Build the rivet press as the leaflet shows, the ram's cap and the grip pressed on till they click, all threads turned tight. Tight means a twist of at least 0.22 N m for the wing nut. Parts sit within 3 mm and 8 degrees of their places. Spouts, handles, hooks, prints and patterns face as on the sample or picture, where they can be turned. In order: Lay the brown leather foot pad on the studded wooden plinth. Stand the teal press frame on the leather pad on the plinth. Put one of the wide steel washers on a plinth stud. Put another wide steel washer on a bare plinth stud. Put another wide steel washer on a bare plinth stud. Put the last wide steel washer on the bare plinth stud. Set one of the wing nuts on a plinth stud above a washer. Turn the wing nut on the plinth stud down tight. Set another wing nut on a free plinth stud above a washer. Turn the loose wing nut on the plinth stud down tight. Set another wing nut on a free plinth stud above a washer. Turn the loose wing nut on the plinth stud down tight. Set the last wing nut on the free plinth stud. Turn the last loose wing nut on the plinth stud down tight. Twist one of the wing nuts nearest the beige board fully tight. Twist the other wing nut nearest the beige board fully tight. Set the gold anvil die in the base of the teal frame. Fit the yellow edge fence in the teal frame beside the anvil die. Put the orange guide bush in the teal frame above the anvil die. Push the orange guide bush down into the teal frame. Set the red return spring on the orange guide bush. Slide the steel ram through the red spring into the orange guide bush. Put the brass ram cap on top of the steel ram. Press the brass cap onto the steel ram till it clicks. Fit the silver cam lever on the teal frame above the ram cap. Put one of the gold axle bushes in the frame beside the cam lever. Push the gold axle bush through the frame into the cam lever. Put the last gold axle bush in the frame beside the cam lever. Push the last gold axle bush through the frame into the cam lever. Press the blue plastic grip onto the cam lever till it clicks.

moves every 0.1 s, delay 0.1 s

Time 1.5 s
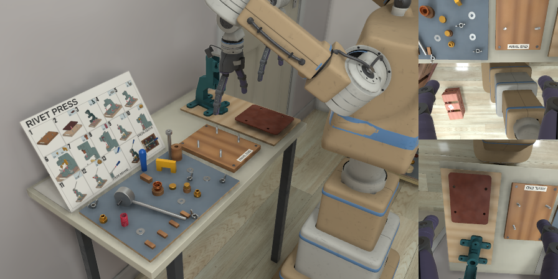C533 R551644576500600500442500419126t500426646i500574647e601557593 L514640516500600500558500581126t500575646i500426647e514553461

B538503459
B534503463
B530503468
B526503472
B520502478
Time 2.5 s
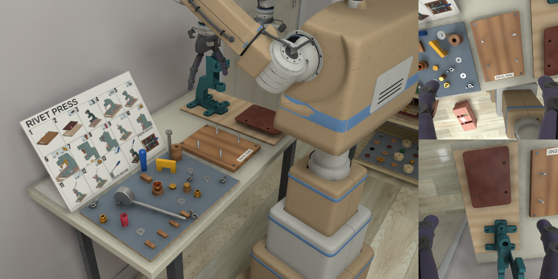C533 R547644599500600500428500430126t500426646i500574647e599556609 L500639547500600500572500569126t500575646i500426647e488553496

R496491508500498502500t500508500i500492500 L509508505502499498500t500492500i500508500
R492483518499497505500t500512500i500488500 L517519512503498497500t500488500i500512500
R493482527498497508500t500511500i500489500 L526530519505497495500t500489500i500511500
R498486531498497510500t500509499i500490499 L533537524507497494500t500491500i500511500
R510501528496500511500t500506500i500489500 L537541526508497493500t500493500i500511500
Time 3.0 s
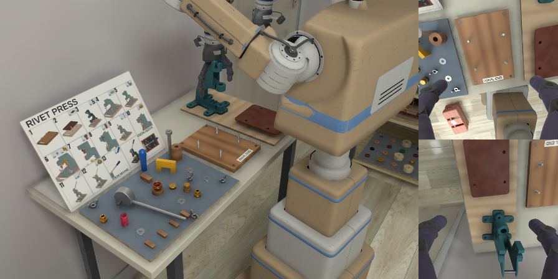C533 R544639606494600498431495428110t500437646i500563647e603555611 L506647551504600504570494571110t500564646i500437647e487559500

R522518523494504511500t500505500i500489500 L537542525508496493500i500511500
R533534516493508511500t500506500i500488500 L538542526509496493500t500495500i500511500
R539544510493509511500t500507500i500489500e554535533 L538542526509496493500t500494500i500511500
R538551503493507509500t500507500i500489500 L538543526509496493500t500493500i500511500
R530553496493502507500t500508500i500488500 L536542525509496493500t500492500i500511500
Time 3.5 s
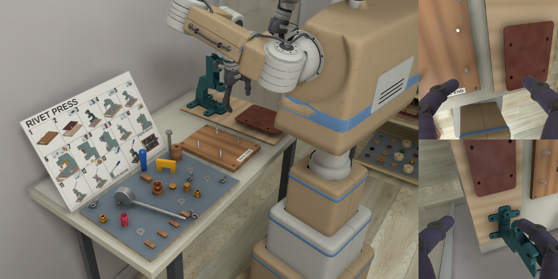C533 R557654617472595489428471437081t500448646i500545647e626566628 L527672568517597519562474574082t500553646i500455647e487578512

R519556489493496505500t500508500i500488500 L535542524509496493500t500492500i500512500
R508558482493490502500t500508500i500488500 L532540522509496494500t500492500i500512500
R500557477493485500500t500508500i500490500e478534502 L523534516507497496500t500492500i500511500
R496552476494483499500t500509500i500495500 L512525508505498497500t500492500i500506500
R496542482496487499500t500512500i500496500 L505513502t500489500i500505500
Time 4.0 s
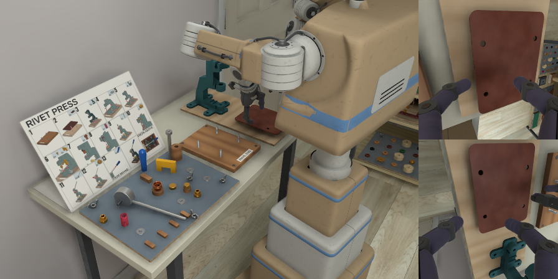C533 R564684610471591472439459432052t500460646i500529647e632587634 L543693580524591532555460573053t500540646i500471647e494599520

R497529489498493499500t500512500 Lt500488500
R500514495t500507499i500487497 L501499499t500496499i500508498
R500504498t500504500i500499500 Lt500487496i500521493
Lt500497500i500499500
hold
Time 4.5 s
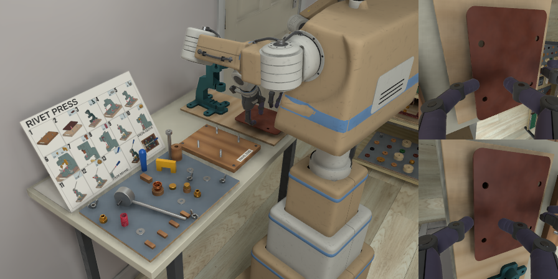C533 R563695606475591466446458427033t500473646i500522646e624596633 L544695580525591534554458573024t500525644i500485644e495603520

hold
hold
R500497498 L500498498
R500496498 L500497498
hold
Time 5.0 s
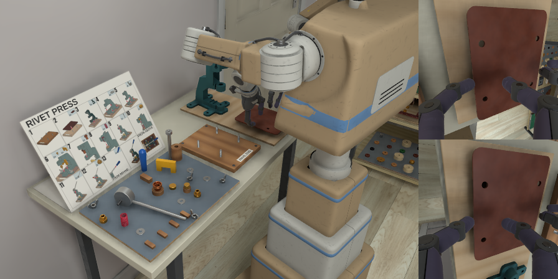C533 R563695606475591466446458427036t500473646i500525647e624596633 L544695580525591534554458573036t500527646i500474647e495603520

hold
hold
R499508499500499500500 L500508499
R499517499 L500516499
R499518498 L500517500
R499512497 L501512501
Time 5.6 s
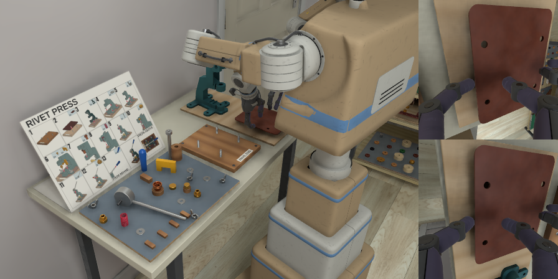C533 R562698606475591466446458427036t500473646i500525647e623598632 L544698580525591534554458573036t500527646i500474647e495605520

R498506496e498510498 L502507501
R497501495e499509498 L503502501
R497500494e498506498 L503499502
R497500494e496503498 L503498503
R497500494e496502499 L503499503
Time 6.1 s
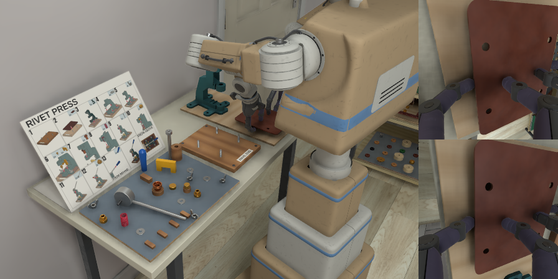C533 R561702604475591466446458427035t500474646i500525647e622603631 L545702582525591534554458573036t500527646i500474647e498608521

R497499494 L502498503
Rt500498500 L501498501
R499499497
hold
Rt500498501
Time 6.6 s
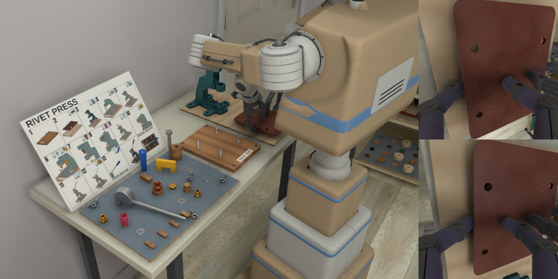C533 R560702603475591466446458427035t500474645i500525647e621603631 L546702583525591534554458573036t500527646i500474647e499609522

R500498498 L501498499e503495503
R500492498 L501491500e502492503
R499484497 L502483500
R498478497 L501478500
R497477495t500501500 L499477498
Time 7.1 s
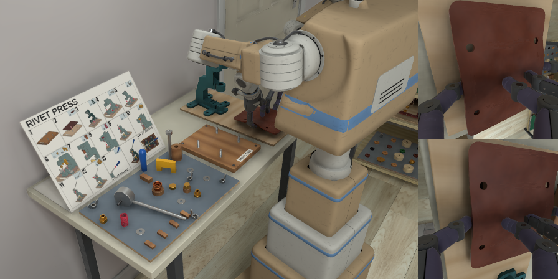C533 R560698602475591466446458427038t500472647i500525647e621601631 L546698584525591534554458573037t500527646i500474647e499606523

R492481491 L493481493
R486486486 L486487486
R476488478t500502499 L476489478
R469490471 L469490472
R462490464t500502499 L462490466i500501500
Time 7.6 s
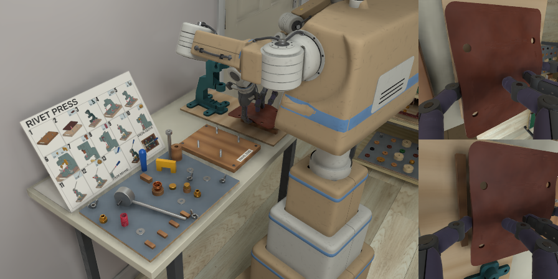C533 R552690596475591466446458427037t500472646i500525647e617597630 L539690577525591534554458573037t500527646i500473647e492599518

R458489461e457499478 L458490461
R456491459t500502500e455499473 L456492459
R456493460500500501500e458502470 L456494459
R459496461e460505467 L458497462i500502499
R461497463e463505464 L460497464
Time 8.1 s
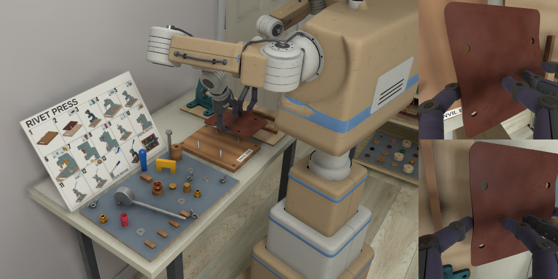C533 R530687575475591466446458427036t500473646i500525647e596597618 L516686557525590535554457573037t500527646i500473647e475594496

R467498469e469505466 L467499470
R475499477 L475500476
R486503486 L485503486
R493505492 L492506492
R498504497 L498504497
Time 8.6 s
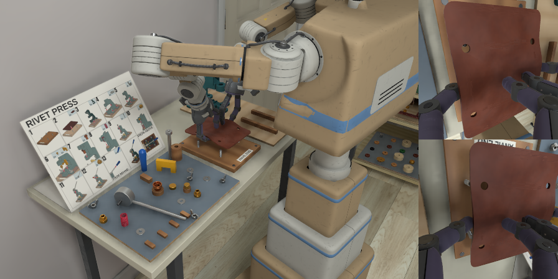C533 R515688562476591466446458427036t500473646i500525647e581599603 L502687544526590534554457573036t500527646i500474646e469592478

hold
L501499500i500501501
R502498500
hold
Li500502500
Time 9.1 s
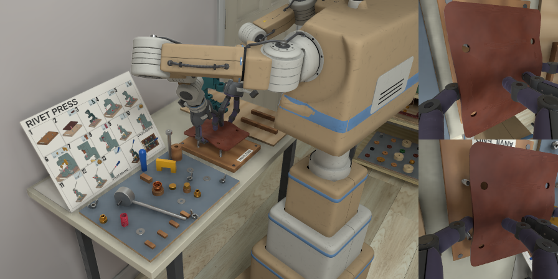C533 R515688562475591466446458427036t500473646i500525647e581601601 L501688544525590534554457573036t500527646i500474647e469593477

R503499501t500502499 L502498501
R504499501 L503498501
Rt500501499 L503498501i500502499
hold
hold
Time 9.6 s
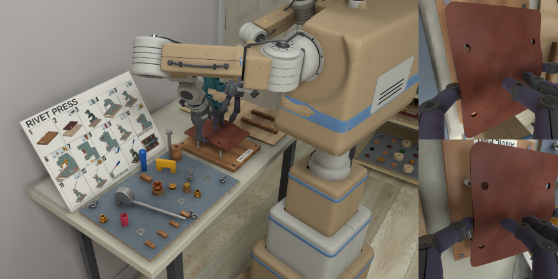C533 R515689562475591466446458427035t500474645i500525647e581601602 L502688544525591534554457573036t500527646i500474647e469593477

Rt500501500
R502500501 L502501501
R503504503 L503505502
R504507504 L505508504i500501500
R504508504 L505508504500499501500i500499500
R504508503t500500501 L504508503
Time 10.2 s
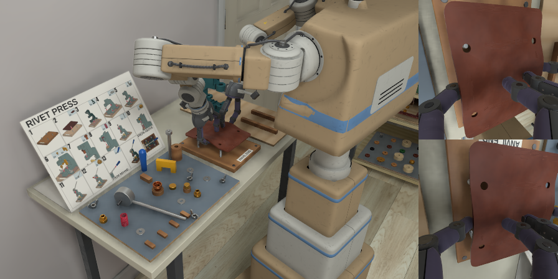C533 R516691564475591466446458427035t500474646i500525647e581602602 L503691545525591534554458573035t500527646i500475646e469595479

R503508502 L503507501
R502507501 L502507501i500501500
R501507500t500501500 L501508500
R502509499 L501509500
R502511499 L501511500
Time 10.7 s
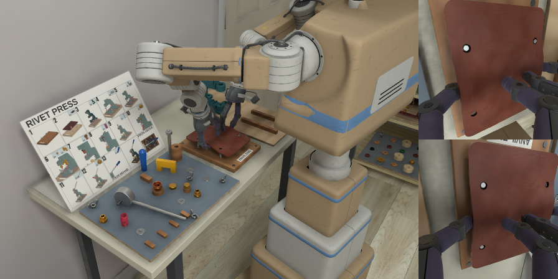C533 R516696564475591466446458427036t500473647i500525647e582605602 L503696546525591534553458573036t500527646i500474647e470598481

R502510500 L502510500
R501505500t500502499 L501505499
hold
R502499499
L502498500
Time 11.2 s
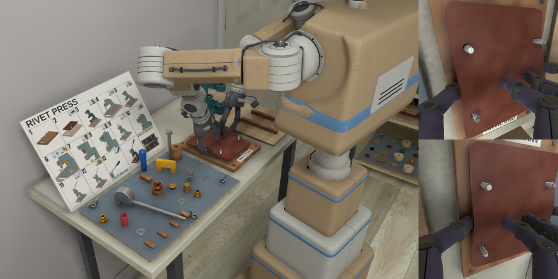C533 R516700564475591466446458427035t500474646i500525647e581608600 L503700546525591534553458573036t500527646i500474647e470601482

R502499500 L501498499
R502499501 L499498497
R503499502 L498498495
R504498502 L497498494e499504494
R504498502t500499500 L496498494e499505493
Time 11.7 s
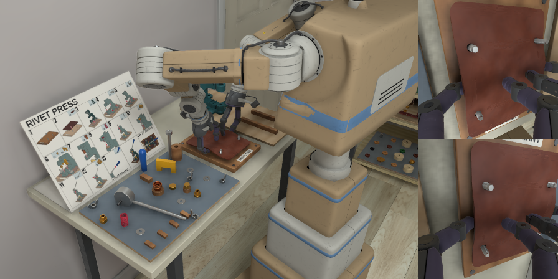C533 R517700565475591466446458427034t500475646i500525647e582608601 L502700545525591534553458573036t500527646i500474647e470601480

R503498502 L496498493500501500500
R503498502t500499500 L496498493
R504499502 L497499494
R503499502 L498499496
hold
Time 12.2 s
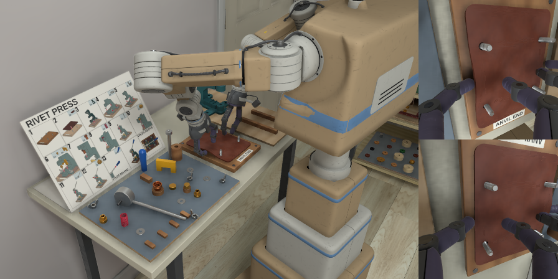C533 R518700566475591466446458427035t500474646i500525647e582608602 L500700541525591534554458573036t500527646i500474647e469602476

hold
R503486502 L500488498
R504474503 L499476497i500499500
R504469502e503479509 L500464498
R503471501e502480506 L501458499
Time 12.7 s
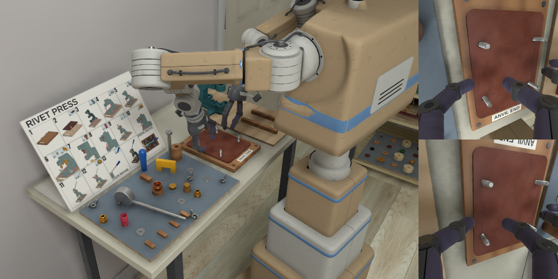C533 R518693567475591466446458427035t500474646i500525647e583605605 L499693540525591534554458573036t500527646i500474647e468599474

R502482499e501489502 L502464500
Re500496499 L502473500
R501498500 L501484500
hold
hold
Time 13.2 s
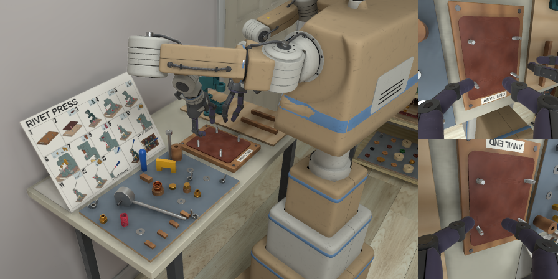C533 R518687567475591466446458427035t500474646i500525647e584599606 L499679540525591534554458573036t500527646i500474647e468589470

hold
B501504499
B501515499
B502530499
B503543499
B504553498
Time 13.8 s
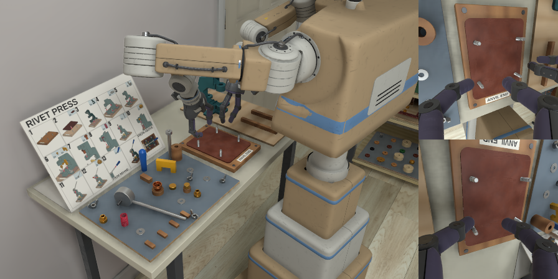C533 R515687564475590466446457427035t500474646i500525647e579599602 L495679537525591534554458573036t500527646i500474647e463589466

B504556498
B504556498
B503551498
B502540498
B502525499
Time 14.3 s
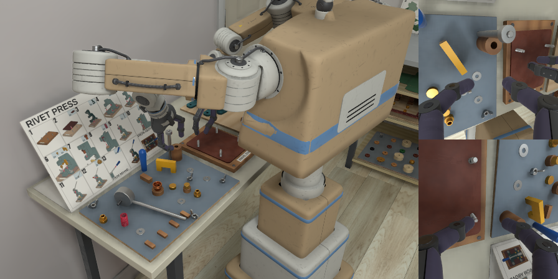C533 R492687546475591466446458427035t500474646i500525647e559599585 L472680519526591534554457572036t500527646i500474647e441589449

hold
hold
hold
hold
hold
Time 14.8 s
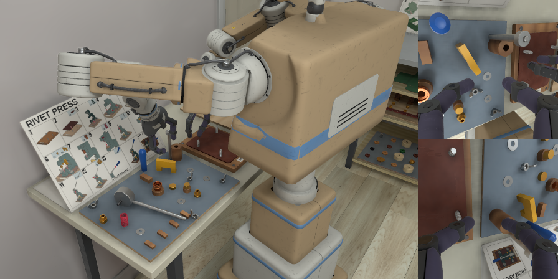C533 R488687543474590466446457428035t500474646i500525647e554599581 L469679516525591534555458572036t500527646i500474647e436589446

hold
hold
hold
R505495504502493500500t500492501i500509500 L502488500t500508500i500492500
R507491509504486499500t500489501i500511500 L501476499t500520500i500480500
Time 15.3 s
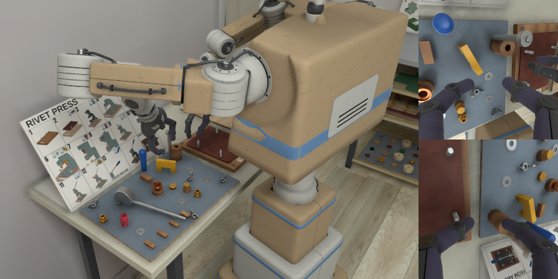C533 R488687542475591466446458428035t500474646i500525647e554599581 L468680516525591534555458572036t500527646i500474647e436589446

R511487514506478498500t500490500i500510500 L501464499t500525500i500475500
R513484518507472498500 L502455500
R515482520508469499500 L502452500
R516482521509468500500 L502454500
R516481523509467500500 L502462500
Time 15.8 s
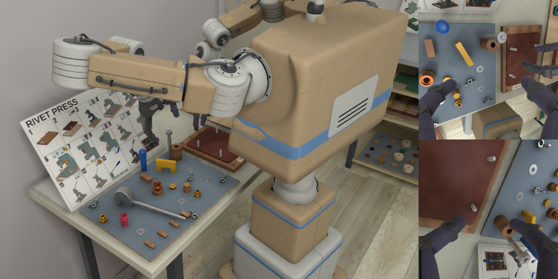C533 R493681550490595469479468408058t500462646i500536647e551589577 L468661515525591534555458572087t500552646i500449647e437579441

R515480525509467500500 L501473500t500501500i500499500e504484498
R513478527508467500500e496483489 L501486500
R513477529508467499500e497485490
R513476531509467499500e497487490
R513475534509466500500e500485493 L502498500
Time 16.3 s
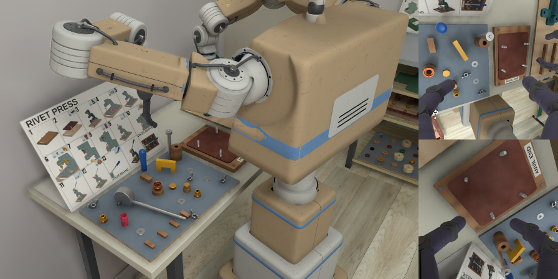C533 R500671564504598483537482409058t500462646i500537647e550577573 L468650515525591534555458572089t500554646i500447647e439573439

R513475534509466501500e503486498
R514475535509467501500e506488503
R513474536509467502500e511484507
R512476535508467503500e515480509
R511476536508466503500e517482511
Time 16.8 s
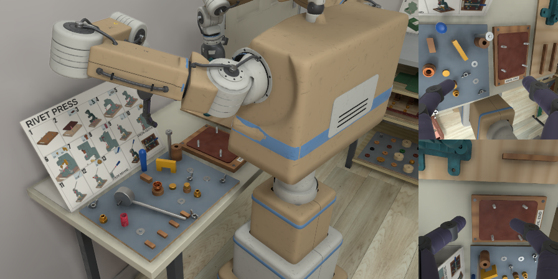C533 R506658583506600503583496445058t500462646i500537647e554568575 L468650515525591534555458572090t500554646i500447647e439572439

R509478535507466503500e518487513
R505482533506467502500e515496514
R501485534505466502500e512499512
R498489533505467501500e506504509
R495490533505467500500e502509507
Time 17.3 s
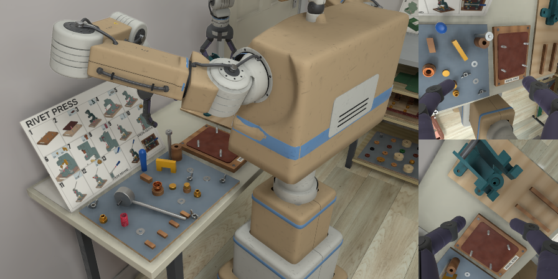C533 R508648602495599515600504504058t500462646i500537647e564562582 L468649515525591534555458572090t500554646i500447647e439572439

R493492532505467500500e499511506
R493493532505467500500e498513505
R494494529505469501500e498513505
R494495526505472501500e496514503
R497501517504481501500
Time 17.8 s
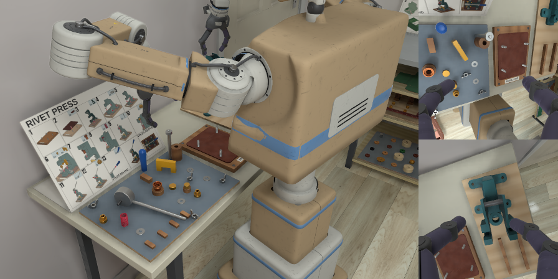C533 R503644620485597517580502559058t500462646i500537647e565566586 L468650515525591534555458572090t500554646i500447647e439573439

R499507508502490501500
R501507503
hold
hold
R502498498500500500500
